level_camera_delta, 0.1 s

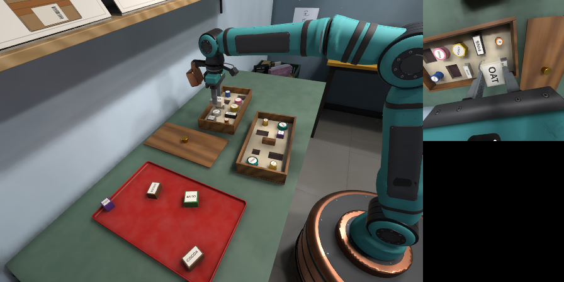R -11 457 790, 0 100 -1, -34 -1 -94, 39. Base. Camera 584, -5 66 75, 100 7 0

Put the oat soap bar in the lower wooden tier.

R515501564501502500461
